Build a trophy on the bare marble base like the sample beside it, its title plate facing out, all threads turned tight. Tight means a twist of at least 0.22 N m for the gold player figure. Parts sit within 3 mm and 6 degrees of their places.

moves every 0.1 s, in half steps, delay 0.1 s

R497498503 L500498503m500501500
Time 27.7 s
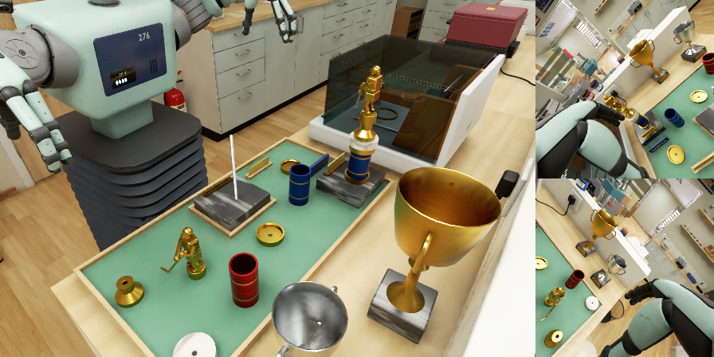C537 R439545325500600500583500444081t513490603i518589604m503590605e349523342 L501540422500600500417500556081t513510603i518411604m503410605e513505503

R509510510501498499500t500503501i500498501m500499500 L499516501t500494501i500506501m500506500
R529528520501494499500t500511503i500493502m500496501 L496544498500502500500t500489501i500511501m500512500
R547546528503488497500t500504501i500497501m500498500 L493572493500504500500t500489501i500512501m500512500
R560560535506486497500t500499500i500501500 L493594490500506500500t500488500i500511500m500512500
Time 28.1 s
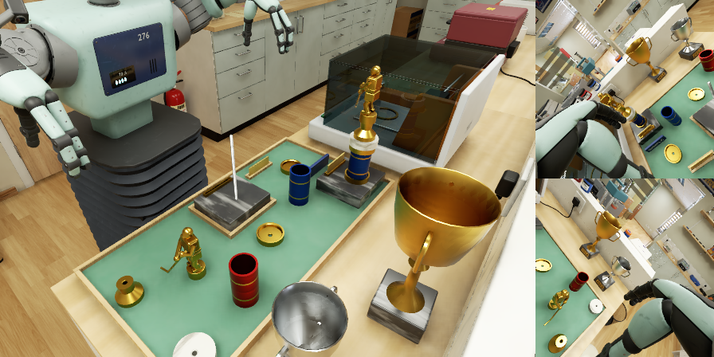C537 R444549328501600501585500447079t513495605i518585606m503588606e352528339 L500547422500600500418500557071t513503605i518419606m503418605e514507503

R567566539506486497500 L492604491500506500500t500489500i500511500m500512500
R569564541504484496500t500496499 L492604494499504501500t500488500i500511500m500512500
R566564540504484496500 L491604492499506501500t500489500i500511500m500511500e526572472
R564566542504486496500 L491604492500506500500t500489499i500506499m500503499e523582472
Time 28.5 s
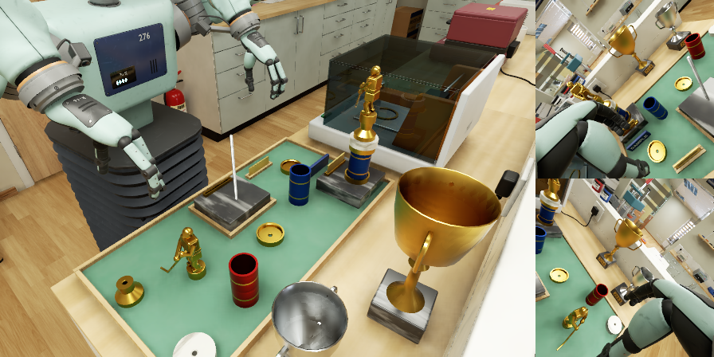C537 R459565336502600506590501457081t512492604i518587605m503587605e366543332 L499571419500600500420500560045t513490605i518433606m504433605e519518497

R566566540504486496500 L492604491500506500500t500500499i500502500m500502500e517580474
R567566539504484496500 L491602490t500498500i500501500m500502500
R567566539504484496500 L491594492497504500500t501489498i500509498m500506499
R566566540504486496500e566574514 L492580494499504499500t500499500i500501500m500502500
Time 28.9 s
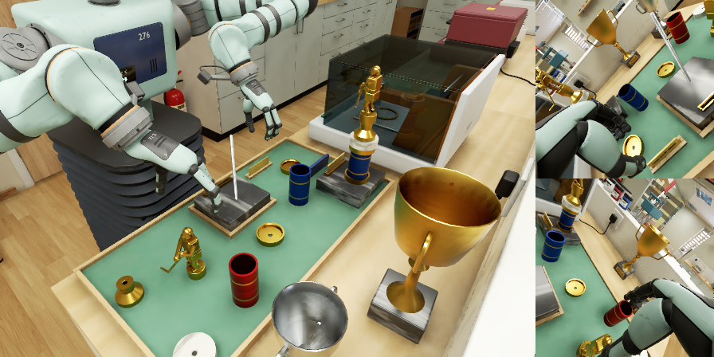C537 R474580344503599510595500468081t512491604i518587605m503587605e380558330 L497594416500600501422499563035t513485604i518437605m504437605e523535491

R566566540504486496500 L496552498500504500500t500492499i500506499m500503499
R566568538506486497500 Lt499505501i500496501m500498501
R566566538504486496500 L499500501
R566566538506484495500 L499496501
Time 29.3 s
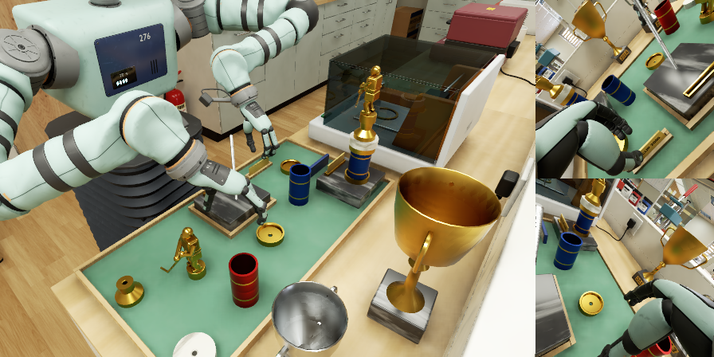C537 R489596353503599515598500479081t512491604i518587605m503587605e394572334 L496604415500600500424500565027t513480604i518441605m504439605e523544489

R559562533504486496500
R551552527503490497500
R533534519503494497500
R512512508
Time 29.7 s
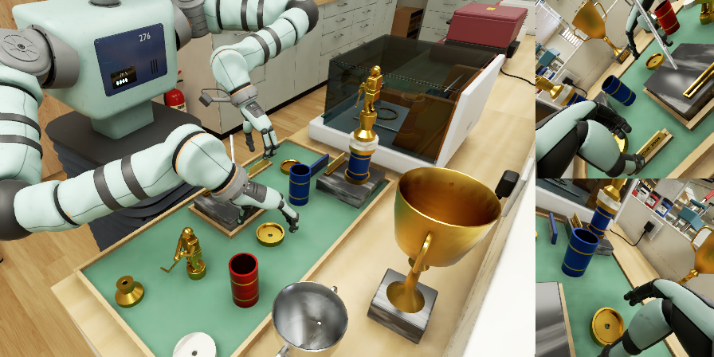C537 R502608360504598518599498489081t512491604i518587605m503587605e405582341 L496604415500600500424500565033t512483604i518438605m504438605e523544489

hold
R497496500499500499500
R497496500
hold
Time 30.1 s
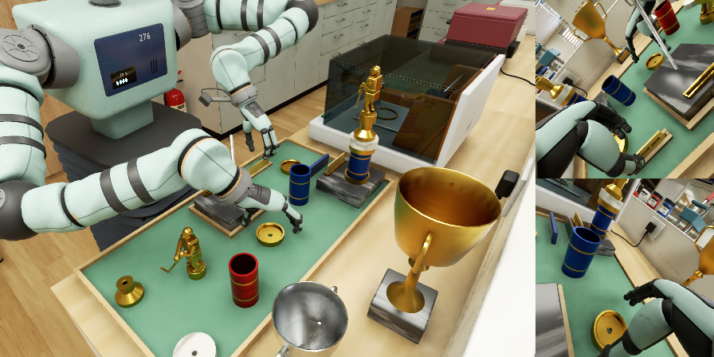C537 R503609360505598518599497489081t512491604i518587605m503587605e406583342 L496604415500600500424500565033t512483604i518438605m504438605e523544489

hold
R497494503 L498496504
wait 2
L499496501
hold
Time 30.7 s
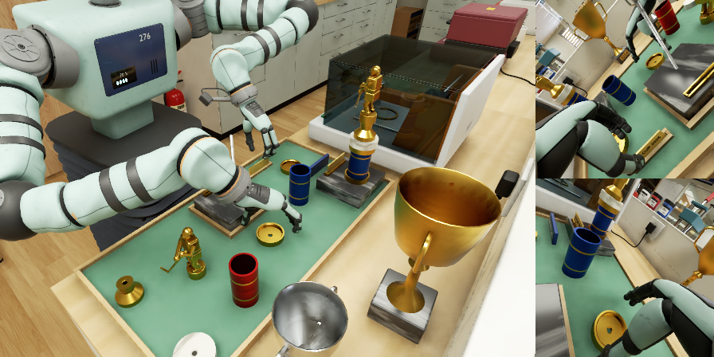C537 R503609360505598518599497489081t512491604i518587605m503587605e406583342 L496604415500600500424500565033t512483604i518438605m504438605e523544489

R499502501t500503501i500497500m500497500 L499500501t500496500i500503500m500504500
R500520500t500508501i500492500m500491500 L497516500t500494500i500505500m500505500
R501532499t500512501i500490500m500488500 L497532500499498499500m500505500
R500524500t500512500m500488500 L497534500t500498500m500502500
R497510500t500509499i500492499m500488500 L497526500t501490498i500507499m500504499
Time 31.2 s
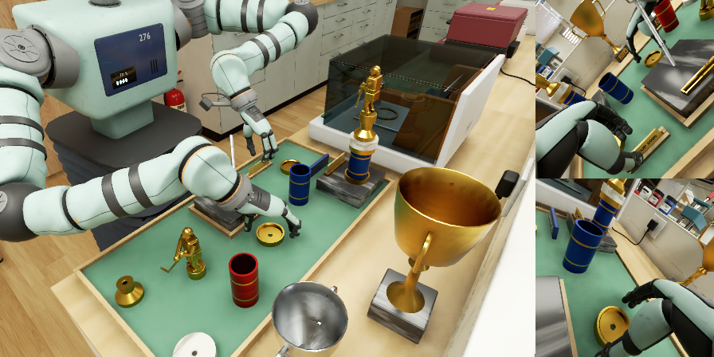C537 R503613360505598518599497489068t513498605i518578606m503580605e406585343 L496608415500600500423500564024t512479604i518442605m504442605e523547488

Rt500508500i500496500m500495500 L499516501t500498500i500502500m500502500
Rt500504500i500495500m500495500 L500506503t501491498i500506499m500504499
Rt500501500i500499500m500499500 Lt502483494i499512496m500507498
Rt501517498i500489499m500494499 L499498501t500503501i500499500m500499500
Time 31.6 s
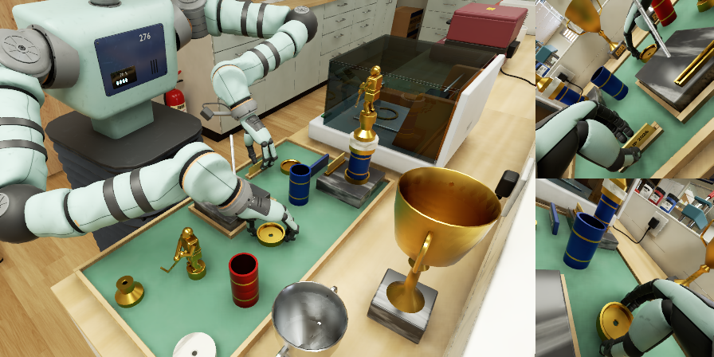C537 R503615360505598518599497489052t513508605i518572605m504572605e405586343 L496612415500600500423500564015t513474604i518446605m504445605e523551488

Rt502532493i499479497m500489498 Li500495501m500498501
Rt504541487i499472494m500485497 Lt499513503i501492502
R499498501t503535490i499475496m500488498 Lt499506501
Rt503531492i500477496 Lt500502500i500499500
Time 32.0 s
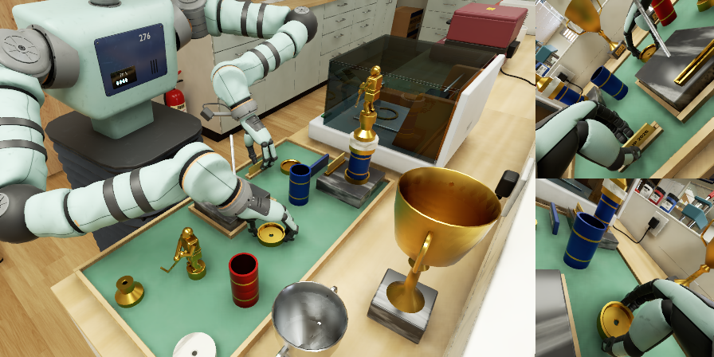C537 R503615360505598518599497489046t512511605i518571605m503570605e405586343 L496612415500600500423500564017t513475604i518446605m504445605e523551488

Rt502522495i500483498m500491499
R499494501t501514498i500488499m500494500
R499480501t501510499i499491500m500496500
R494458503t501508499i499493499m500497499
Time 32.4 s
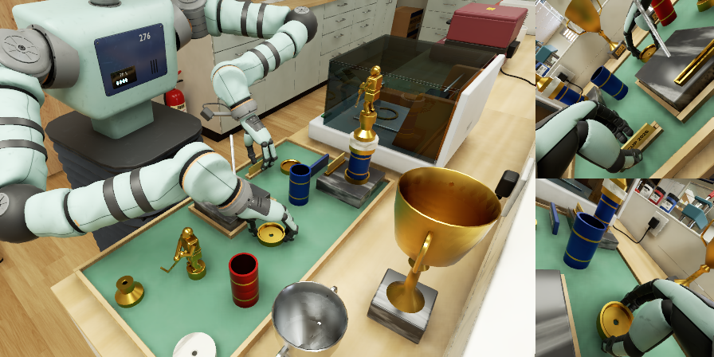C537 R503615360505598518599497489047t512511605i518571605m503569605e406586343 L496612415500600500423500564019t513477604i518445605m504445605e523551488

R480432502t501506500i499495500m500498500
R466412504501496499500t501505500
R459406505t501509500i500494500
R454404506501496501500t501514498i500491499m501496499e481452476
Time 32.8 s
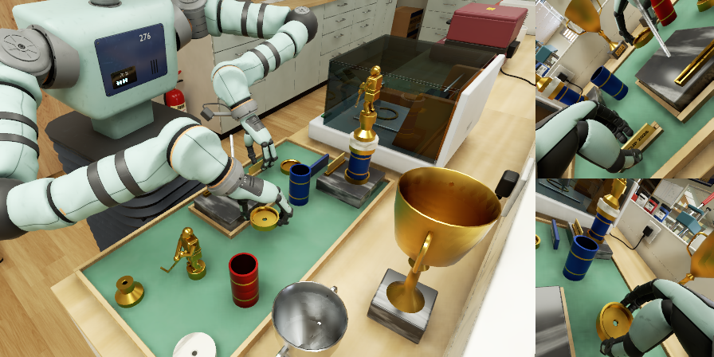C537 R499602360505598519599497490049t513509605i518570605m503569606e403579339 L496612415500600500423500564019t513477604i518445605m504445605e523551488

R454404512t501521497i500487499m501494499
R458406519501496501500t502525495i499484498m501492498
R462408526500494500500t501521496i499485498m500493498
R467408535t501518497i499487499m500494499
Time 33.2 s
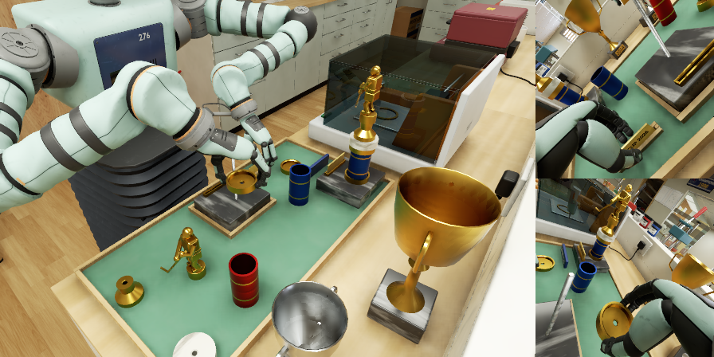C537 R489582362504598519600497492047t513510605i518570605m504569605e399567334 L496612415500600500423500564019t513477604i518445605m504445605e523551488

R473418551501496501500t501516498i500489499m500495499
R482436564501496501500t501513498i500491499m500496499
R499474565500496500500t501511499i500492500m500497500
R510506556t501510499i499493499e536510511
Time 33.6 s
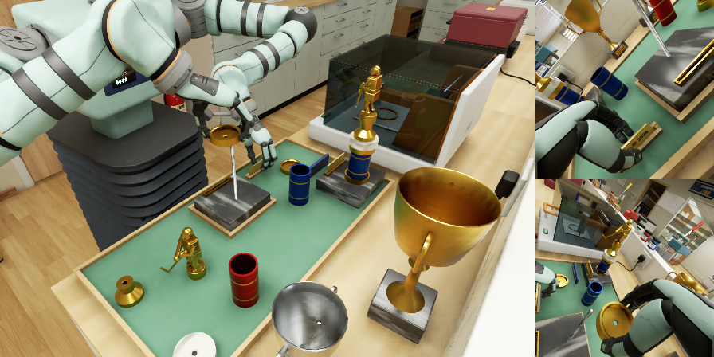C537 R484565372504598519600497495047t512510604i518570605m503569605e400554332 L496612415500600500423500564019t513477604i518445605m504445605e523551488

R507510532t501509500m500498500
Rt501510499m500497499
Ri500493500
Rt501513499i500492500
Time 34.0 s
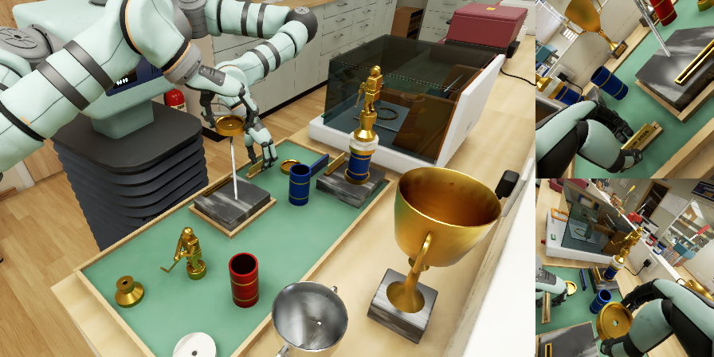C537 R485566379503598519600497496048t513509605i517570605m503569605e405555333 L496612415500600500423500564019t513477604i518445605m504445605e523551488

Rt501514499i500491500m501496500
Rt501515498i499490499
R500498503t501516498i499489499
Rt501515498m500495499
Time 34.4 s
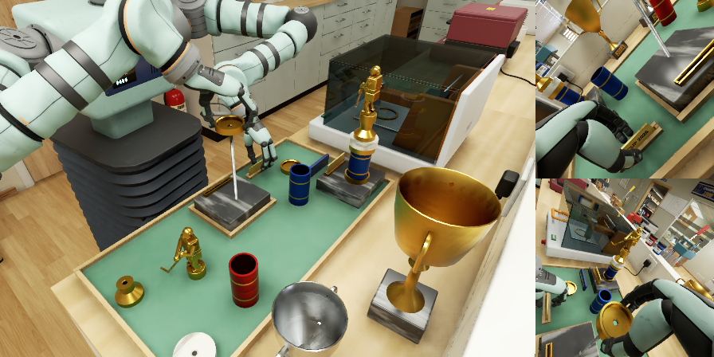C537 R485566379504598519600497496048t513510605i518570605m504569605e405556333 L496612415500600500423500564019t513477604i518445605m504445605e523551488

Rt501514498i500490499
Rm500496499
Rt501513498i500491499
Rt501512499
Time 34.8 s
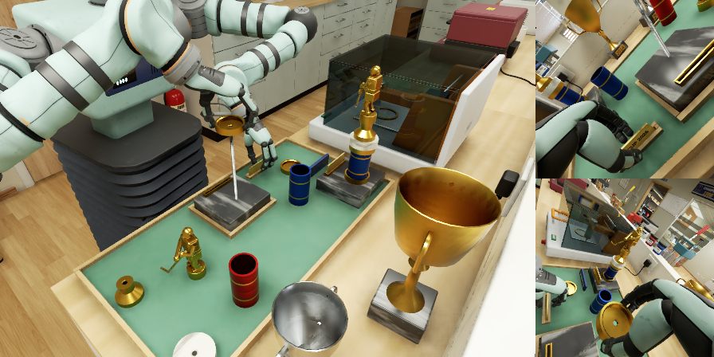C537 R485566380504598519600497497047t513510604i518570605m503569605e405556333 L496612415500600500423500564019t513477604i518445605m504445605e523551488

R500500503i499492499
R500504503t501511500m500497500
R499510501t501511499i499493500
R499518501t501512499
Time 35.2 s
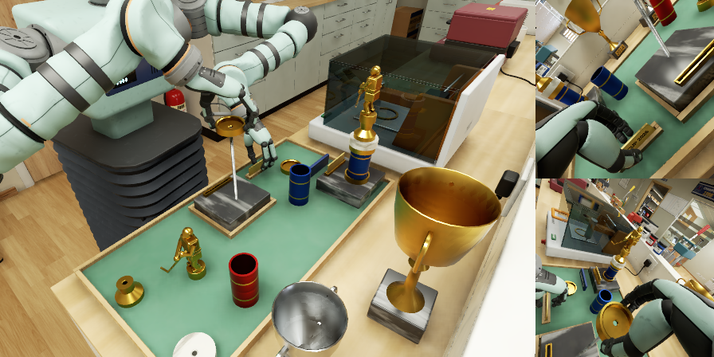C537 R485567380504598519600497496048t513509604i518570605m503569605e405556333 L496612415500600500423500564019t513477604i518445605m504445605e523551488

R497536500504500502500t501514498i500491499
R497558500511500501500i500490499m500496499
R499574499513500499500t501514498
R499582499513500499500t501513499e475576514
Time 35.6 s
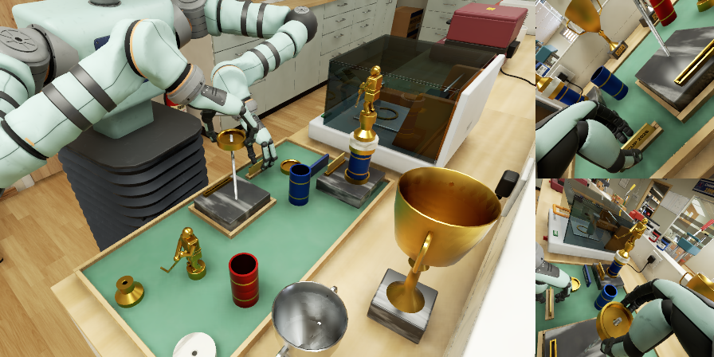C537 R485576380503597523600498497047t513510604i518570605m503569606e402563334 L496612415500600500423500564019t513477604i518445605m504445605e523551488

R499582501e479574519
R499580501503500500500t500511499i499492500m501497500
R499576501
R497572503
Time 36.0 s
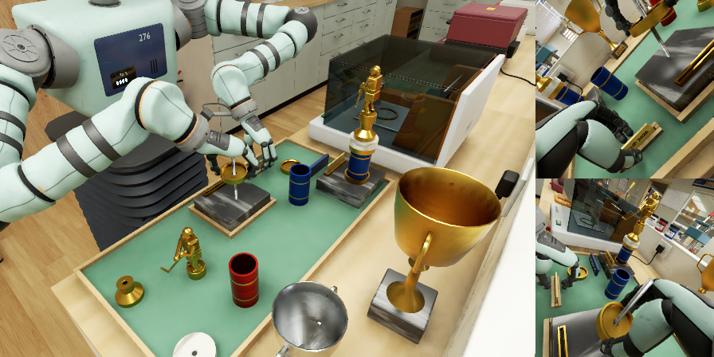C537 R485595379503596529600498497048t513509604i518570605m503569605e397578337 L496612415500600500423500564019t513477604i518445605m504445605e523551488

R497554503t501513499m500496499
R500528503t501514499i500491499
R500508503i500490499
R499500501
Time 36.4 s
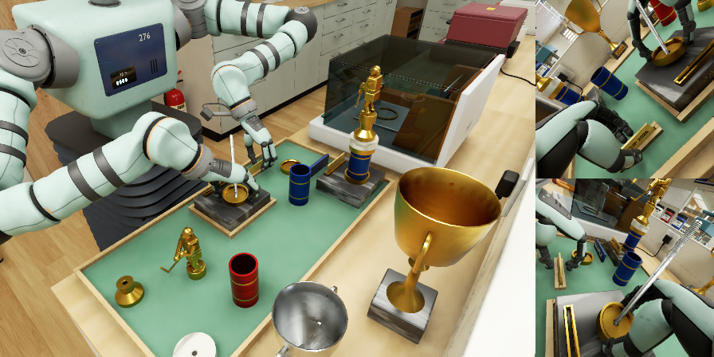C537 R485607379503596529600498497048t512510604i517570605m503569605e394585340 L496612415500600500423500564019t513477604i518445605m504445605e523551488

Rt501515498
hold
Li500499500m500501500
Lt500495500i500503500m500505500
hold
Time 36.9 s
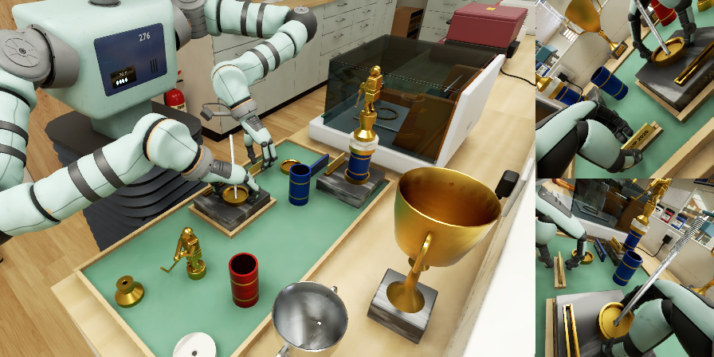C537 R485607379503596529600498497047t512509604i518570605m504569605e394585340 L496612415500600500423500564019t513477604i518445605m504446605e523551488

Rt502514498 Lm500505500
Lt500496500i500504500m500506500
Lt500496500m500505500
Rt501513499i499491499 Lt500496500i500504500m500506499
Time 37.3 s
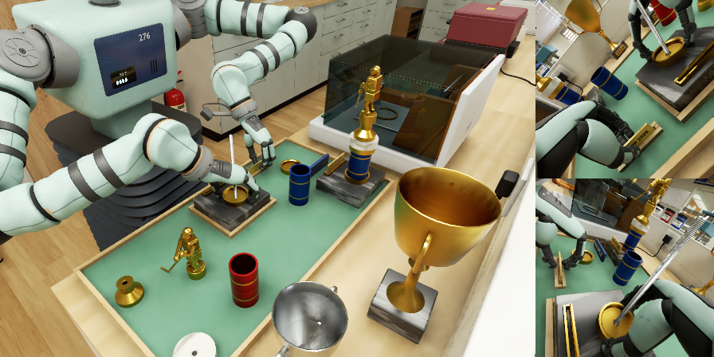C537 R485607379503596529600498497047t513509604i518570605m504569605e394586340 L496612415500600500423500564008t513471604i518449605m504452606e523551488

Rm500497500 Lt500496500i500504500m500505499
Ri499492499 Lt500496500i500504500m500504500
Lt500501500i500504500m500500499
Li500504500m500500499
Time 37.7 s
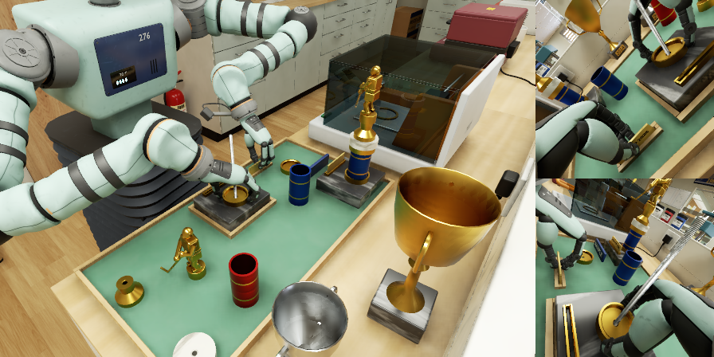C537 R485607379503596529600498497048t513509604i517570605m504569605e394585340 L496612415500600500423500564002t513469605i518453605m503456606e523551488

Li500504500
Lt500493498i500502499m500503499
Lt501486496i500504498m500505499
Lt502481493i499507496m500506498
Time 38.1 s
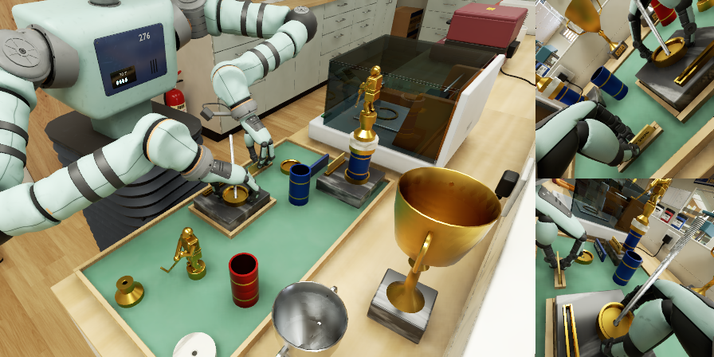C537 R485607379503596529600498497048t513509604i517570605m504569605e394586340 L496612415500600500423500564000t513469604i518456605m503456605e523551488

Li499509496m501507497
Lt501485494m501508496
hold
hold
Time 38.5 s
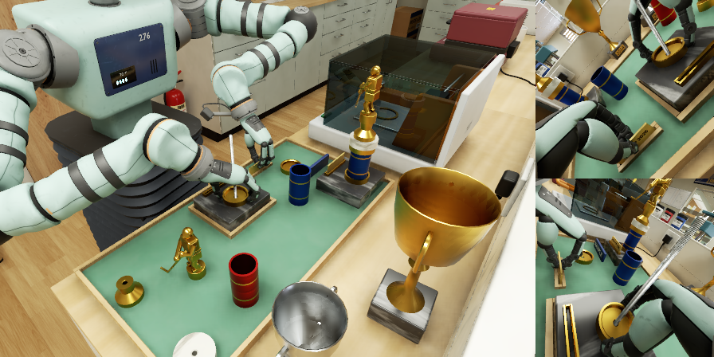C537 R485607379503596529600498497048t513509604i517570605m504569605e394585340 L496612415500600500423500564000t513466604i517456605m504456606e523551488

Lt502485494
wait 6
Rt499513499i500492500
hold
hold
Rt500507500i500496500m500499500 L497478503t503485494
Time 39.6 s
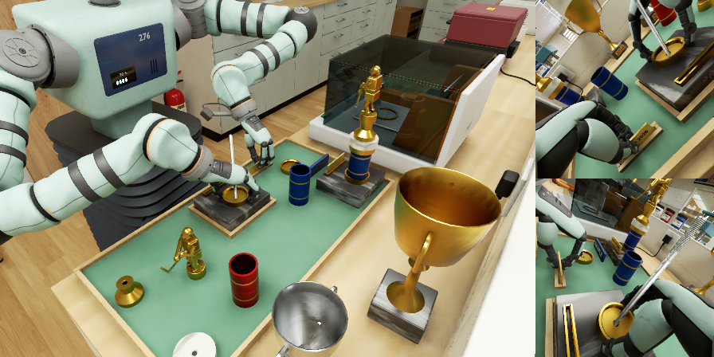C537 R485607379503596529600498497048t512509604i518570605m504569605e394585340 L496612415500600500423500564000t513467604i517456605m504456606e523551488

Rt501500500i499500500m500499500 L490458501
Rt501499500i500501500m500501500 L458450492
R499496499t501499500i500502500m500502500 L426450480t501485494m500506497
R498492483t501499500i500503500m500503500 L414454464t500485494
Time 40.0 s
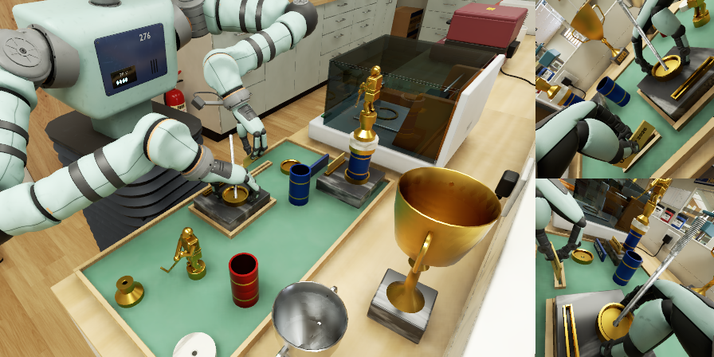C537 R485607379503596529600498497050t512507605i517571605m504569605e394585340 L490604414500600499423501564000t514467604i517456605m504457605e522546485

R501484465t500498500i500503500m500504500 L419460449501502501500
R513476451501494499500t500492500i500508500m500509501 L437466430
R533468449503488500500t500487500i500512500m500513501 L459476418
R563462468505482503500t500489500e568478507 L484494423
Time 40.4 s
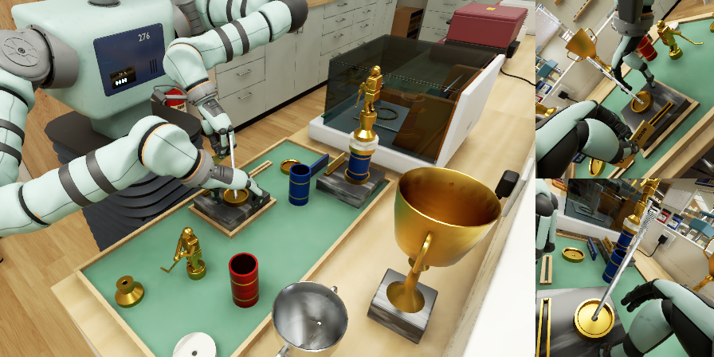C537 R487604371502595530600498500061t512503605i518577606m504576605e394582338 L474596400500600501424500565000t514467604i517456605m503457605e514537465

R587458495508478503500 L505508437
R592456522507478502500 L512508468
R588456542507476502500
R577460560507476502500 L500498503
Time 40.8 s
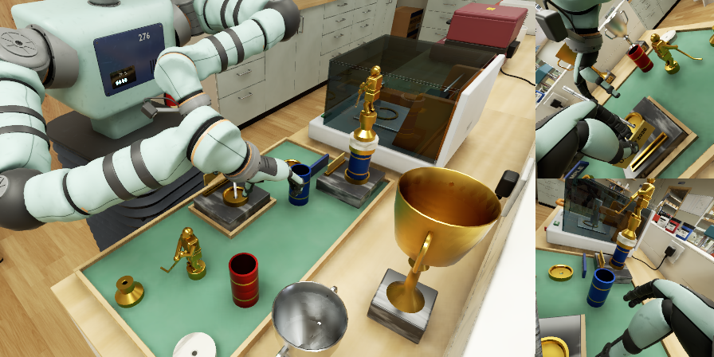C537 R505595370494593536599500517078t512494604i518585605m503584606e412576342 L475598389500600501424499565000t514467604i517456605m503457605e509540456

R565470573507478502500
R544490573506480500500
R525506564504484499500
R509506537503492500500
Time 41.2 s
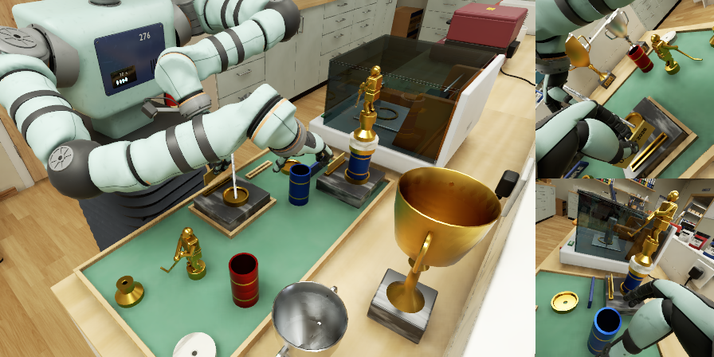C537 R518591385486591539594500533078t512494605i518585606m503584606e431571352 L474598389500600500424500565000t514467604i517456605m503457605e508540456

hold
R497498503
hold
R497502503t500502500i500498500m500498500 L500496503500502500500
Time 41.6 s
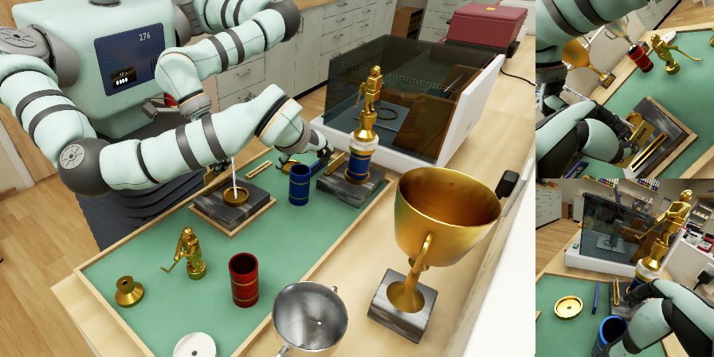C537 R518592388485591540594500535078t512494605i518585606m503584606e433571354 L474598389500600500424500565000t514467604i517456605m503457605e509540456

R499526501499500499500t500508500i500492500m500492500 L498498504499508499500
R499548501t500511500i500489500m500489500 L498500504497516497500
R500544503t500511500i500490500m500489500 L500504503497520497500
R500528503t500510500i500490500m500488500 L498506504497520497500
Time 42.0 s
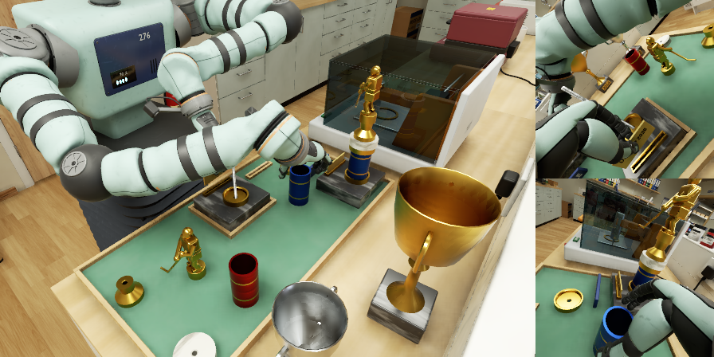C537 R518600388485591539594500535061t513502605i518576606m504576606e432575355 L475598389501600499430501571000t514467604i517456605m503457605e510542458

R499512501t500511500i500490500m500488500 L498510504497512497500
Rt500510500i500490500m500495500 L500510503497504500500
Rt500504500i500496500m500495500 L497512503
Rt500504499i500496499m500496499 L497512503
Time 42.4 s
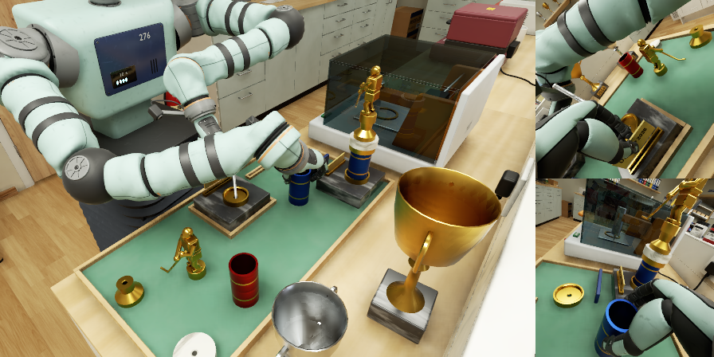C537 R519603388486591539594500535040t513512605i518565606m504565606e432577356 L475601389502600497435503576000t514467604i517456605m503457605e511545460

Rt502520496i500486497m500491498 L499512501
Rt503535488i499477493m500487495 L500512503
Rt504540485i499475492m500486495 L500510503
Ri499474492m501484495 L499506501
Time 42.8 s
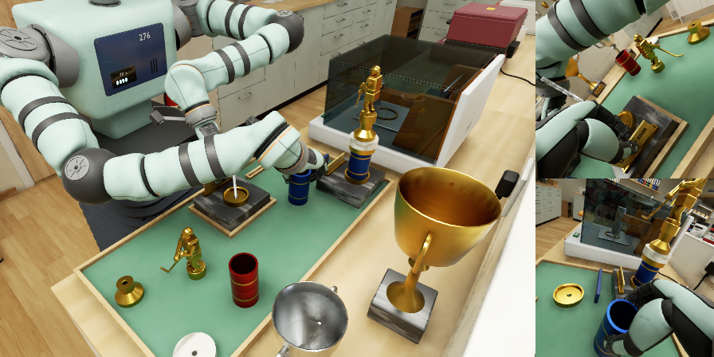C537 R519603388486591539594500535036t513514604i517563605m503563605e432577356 L475604389502600497435503576000t514467604i517456605m503457605e511548460

Rt503535488i500476493m501486496
Rt502530491i500479495m501488497
Rt501524494i499484497m501490498
Rt500517497i499489498m501492499
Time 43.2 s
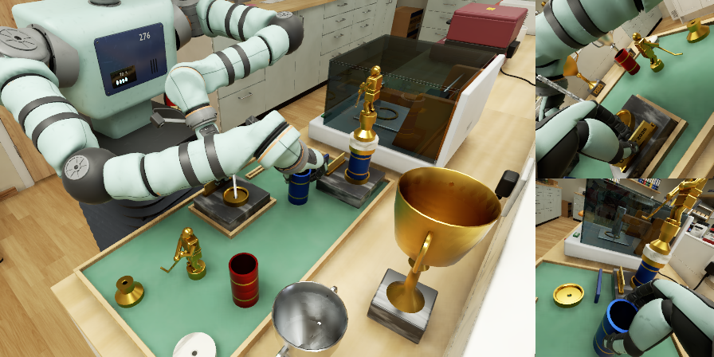C537 R519602388486591539594500535036t513514605i519563605m503563605e432577356 L475605389502600497435503576000t513467604i517456605m503457605e511549460

R499494501t500511498i499493499m501494499 Lt501489496i500507497m501504498
R497480503t499508499i499494499m500495499 Lt500496499i500502499m500501499
R496460501t500506499i499496499m500496499 Lt500501500i500499500m500499500
R485434498500502500500t500507499 Lt500501500i500499500m500499500
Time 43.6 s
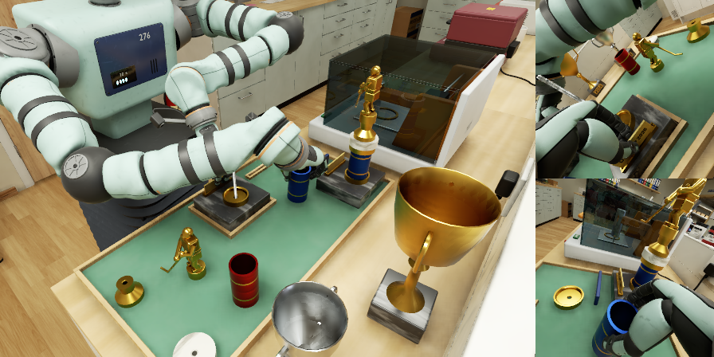C537 R518600388485591539594500535038t513512605i518563606m503563606e432576355 L475605389502600497435503576000t514467604i518455605m503457605e511549460

R470410497500504500500t501512498i500493499m501495499 Lt500502500i500498500m500498500
R459404493500504500500t501519497i500489498m501493498 Lt500502500i500498500m500498500
R455406492500504500500t502528493i499484496m501490497 L497494503t500506500i500494500m500493500
R452408492500506500500i499484496m500489497 L498482504t500511500i500489500m500487500
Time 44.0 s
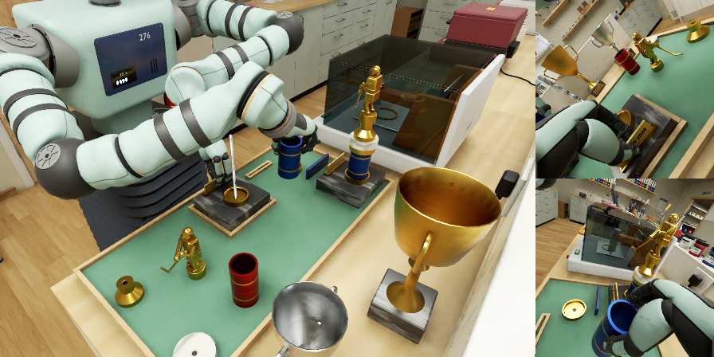C537 R512582386487591539595500532037t513513604i518563605m504563606e429568349 L475605389502600497435503576004t513470605i518452605m503454605e511549460

R449408492501506501500 L501466507500502500500t499514500i500486500m500485500
R447410491501504501500t502525494e473458473 L508454527501508499500t499510500m500488500
R444414488500504500500t501522495i499486497m501490497 L520452549503516500500
R438420488500504500500t501520496i499488498m501491498 L536472567501520501500
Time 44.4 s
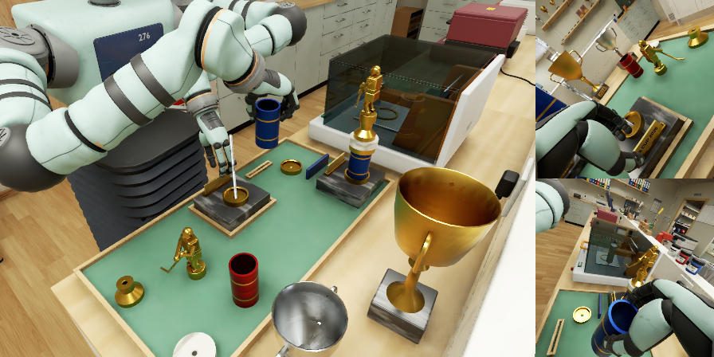C537 R501562383489591540596499528037t513513605i518563605m503562606e422559341 L476597393502600498439503579031t513482605i518439605m503439605e513544463

R434432489501504501500t501517497i499490498m501492498 L548496578501522501500t500501500
R437468489501504501500t501515497i499491498m501493498 L558512577501522501500
R448502490t500513498i500492499 L566522567503522500500
R471508494m500494498 L571532555503524500500
